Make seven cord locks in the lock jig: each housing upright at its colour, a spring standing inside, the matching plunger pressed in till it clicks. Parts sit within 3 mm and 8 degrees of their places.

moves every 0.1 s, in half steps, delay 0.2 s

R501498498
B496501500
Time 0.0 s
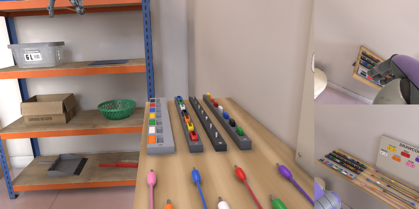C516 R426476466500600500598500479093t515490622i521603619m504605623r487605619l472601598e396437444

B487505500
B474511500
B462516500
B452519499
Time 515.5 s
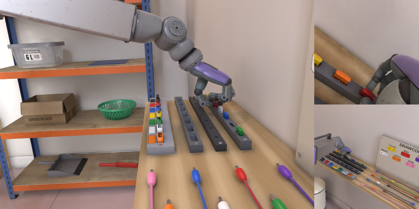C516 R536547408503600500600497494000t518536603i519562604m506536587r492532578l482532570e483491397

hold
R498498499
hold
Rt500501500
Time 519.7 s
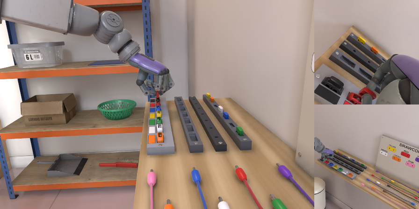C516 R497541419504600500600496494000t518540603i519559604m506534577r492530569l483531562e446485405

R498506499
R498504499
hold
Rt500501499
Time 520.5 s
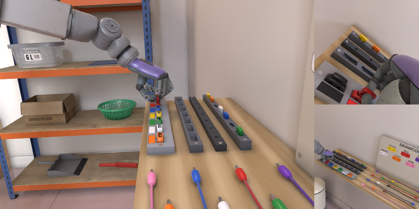C516 R497544419507600500600493494000t518540603i519559604m506534577r492530569l483531562e444488405

R498504499
hold
R498502499
R499504497
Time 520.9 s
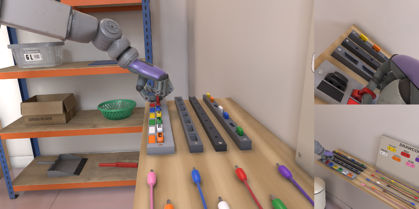C516 R497545419507600500600493494000t518540602i519559604m506534577r492530569l483531562e444489405

hold
hold
hold
Rt500501500i500499500
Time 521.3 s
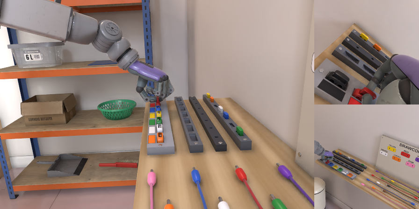C516 R497546419507600500600493494000t518540602i519559604m506534577r492530569l483531562e444489405

Rr500500499
Rt500499500i500501500r500500501l500500501
Rr499500500l499500500
Rt500498500i500501500r500500499l500500499
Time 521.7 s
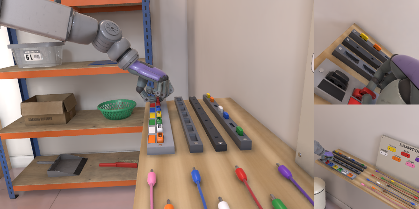C516 R497546419507600500600493494000t518540603i519560604m506534577r492530569l483531562e444489405

Rt500498501i500501500r500500499l501500500
Rt500499500i500501500l501500500
Rt500498500m500500502r500500502l500500502
Rt500497500m500501503r499501503l500501505
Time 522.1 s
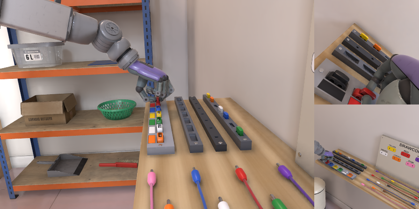C516 R497546419507600500600493494000t518538603i519561604m506534577r492530569l483531562e444489405

Rm500501503l500501506
R498496499t500497501m500501503r499501503l500501506
R498486499m500501503r500501503
R501476498m500501503l500501503
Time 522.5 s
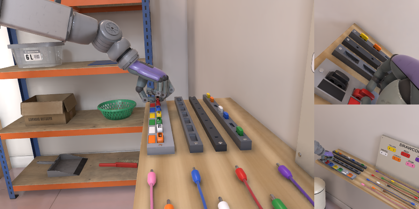C516 R497546419507600500600493494000t518536603i519562604m506534580r492531573l482531566e444489405

R503472495m500501503r500500502l500501502
R510474489m500501503l500501502
R532480469500500504500m500501503r500500501
R557486446500500509500r500500501
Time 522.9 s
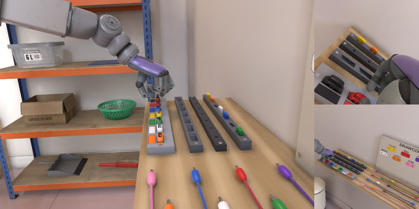C516 R497542419507600500600493494000t518534604i519562604m507535583r492532577l481532569e445487405

R575494429m500501502
R581496423
R583498419
R583498419
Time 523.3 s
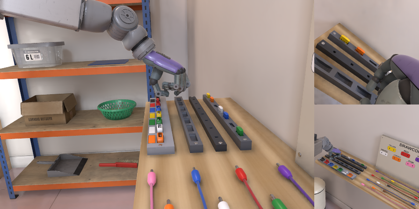C516 R509540408502600500600498494000t518534604i519562604m507536586r492532578l481532570e455484398

R583498419
R581498423
R569504432
R553512446
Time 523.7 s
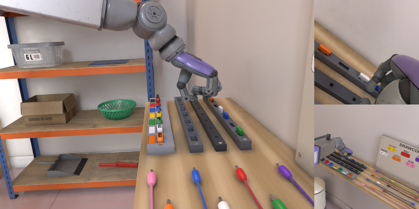C516 R525540393502600500600498494000t518534604i519562604m507537586r492532578l481532570e471484385

R531522467
R514528482
R503528495
R498522499
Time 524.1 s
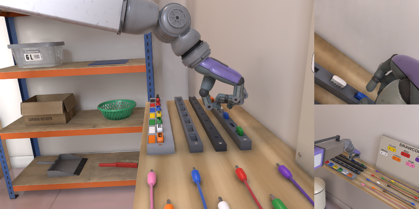C516 R535543384502600500600498494000t518534604i519562604m507537586r492532578l481532570e482487377

hold
hold
R498498499
hold
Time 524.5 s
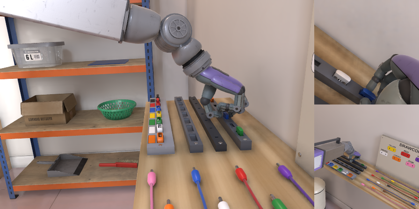C516 R535547384502600500600497494000t518534604i519562604m507537586r492532578l481532570e482491376

hold
Rt500503500i500501501
Rt500505500
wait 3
Rt500501500
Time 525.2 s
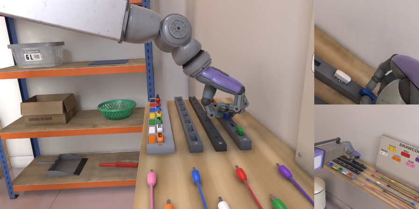C516 R536547384503600500600497494000t518538604i519562605m507537586r492532578l481532570e482491376

Rt500498499i500498499m500499500r500500499l501500500
Rt500499499i500497499m500498496r500499496l501499497
Ri500496498l502499496
Ri500497499m500498496r500499496
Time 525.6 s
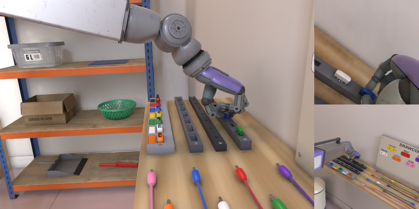C516 R536547384503600500600497494000t518539604i519562605m507537587r492532578l481532570e482491376

Rt500501500m500498496r500499496l501499496
Ri500498500m500499496r500499496l501500497
Rt500502500r500499496l501500497
Rm500500498
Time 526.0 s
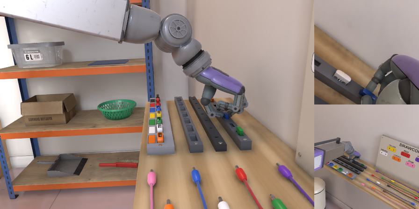C516 R536547384503600500600497494000t518538603i519559603m507534582r492530574l483531566e482491376

Rt500501500i500500499m500499500r500500499l500500501
Rt500499500i500501500m500500502r500500502
hold
Rt500498500i500501500
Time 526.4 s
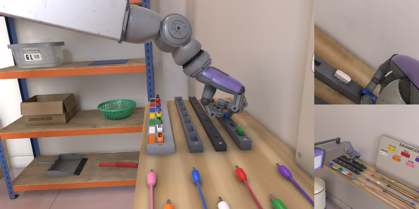C516 R536547384503600500600497494000t518539604i519559604m507534579r492530571l483531563e482491376

Rt500498501i499502500
Rt500499499i500502500
hold
Rt500499499
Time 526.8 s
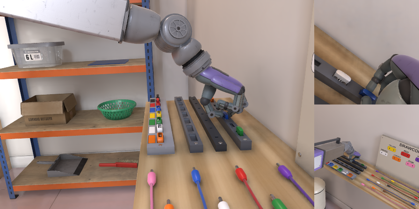C516 R536547384503600500600497494000t518537604i519560603m507534581r492530573l482531564e482491376

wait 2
R498496499
R498492499
R498494499t500500501m500501501r500501501l500500502
R498498499t500499501i500500501m500501503r500501503
